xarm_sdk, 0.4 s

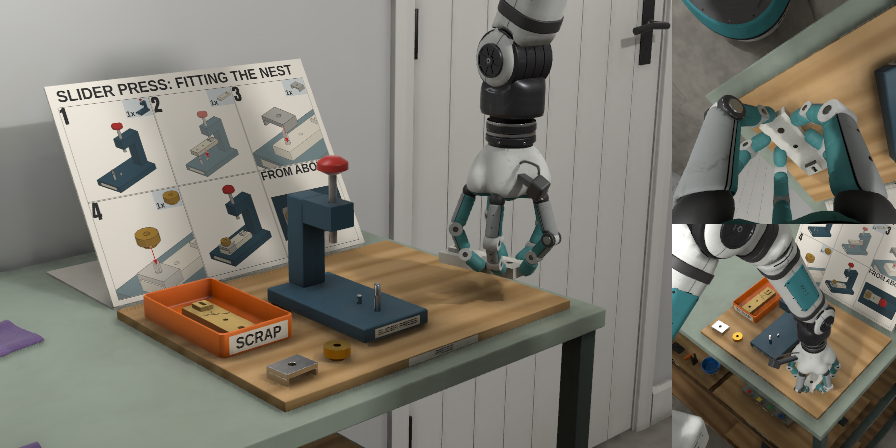R 463 -234 62, 0 0 -100, 95 -32 0, 48, tips 0 -30 144, 24 -7 142, 23 23 144, -23 23 144, -24 -8 142. Base. Camera 120 996 475, 41 -87 -28, -91 -42 -1
arm.set_servo_cartesian([463.2, -233.7, 62.2, 179.9, 0.0, 71.3])
arm.set_gripper_position(258)
arm.move_thumb(0.0, -29.9, 143.5)
arm.move_index(24.1, -7.5, 142.0)
arm.move_middle(23.2, 23.5, 144.4)
arm.move_ring(-23.5, 23.2, 144.3)
arm.move_little(-23.7, -7.6, 142.2)
base.move(0.0, 0.0, 0.0)

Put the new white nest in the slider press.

arm.set_servo_cartesian([479.4, -206.3, 68.3, 180.0, 0.0, 69.8])
arm.set_gripper_position(177)
arm.move_thumb(0.0, -22.2, 140.8)
arm.move_index(17.1, -6.5, 139.0)
arm.move_middle(8.2, 14.4, 138.4)
arm.move_ring(-7.5, 14.2, 137.3)
arm.move_little(-16.9, -5.6, 138.3)
